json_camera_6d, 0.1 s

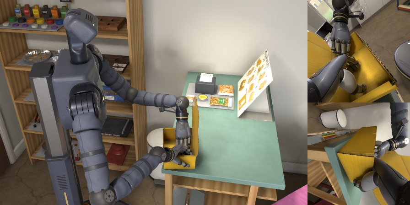R 156 281 1555, 75 56 34, 3 -55 84, 19, tips 16 32 124, 22 68 126, 4 65 126, -12 61 122, -27 61 109. L 128 223 1681, 3 84 53, 4 -53 84, 55, tips 14 -10 124, 21 -81 125, 4 -80 125, -12 -82 121, -27 -84 109. Base. Camera 1951, -2 -84 -54
{"right": {"position": [0.156, 0.281, 1.555], "rotation": [-0.656, 0.622, 0.429, 0.027, -0.548, 0.836], "gripper": 0.019, "thumb": [0.016, 0.032, 0.124], "index": [0.022, 0.068, 0.126], "middle": [0.004, 0.065, 0.126], "ring": [-0.012, 0.061, 0.122], "little": [-0.027, 0.061, 0.109]}, "left": {"position": [0.128, 0.223, 1.681], "rotation": [-0.999, 0.001, 0.046, 0.038, -0.535, 0.844], "gripper": 0.055, "thumb": [0.014, -0.010, 0.124], "index": [0.021, -0.081, 0.125], "middle": [0.004, -0.080, 0.125], "ring": [-0.012, -0.082, 0.121], "little": [-0.027, -0.084, 0.109]}, "base": [0.000, 0.000, 0.000]}

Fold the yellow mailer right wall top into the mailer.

{"right": {"position": [0.160, 0.286, 1.551], "rotation": [-0.656, 0.622, 0.428, 0.031, -0.544, 0.838], "gripper": 0.000, "thumb": [0.019, 0.068, 0.106], "index": [0.020, 0.040, 0.115], "middle": [0.004, 0.050, 0.119], "ring": [-0.012, 0.054, 0.119], "little": [-0.027, 0.061, 0.109]}, "left": {"position": [0.127, 0.234, 1.691], "rotation": [-0.999, -0.008, 0.039, 0.037, -0.547, 0.836], "gripper": 0.055, "thumb": [0.015, -0.012, 0.125], "index": [0.021, -0.081, 0.126], "middle": [0.004, -0.081, 0.125], "ring": [-0.012, -0.082, 0.121], "little": [-0.027, -0.083, 0.109]}, "base": [0.000, 0.000, 0.000]}
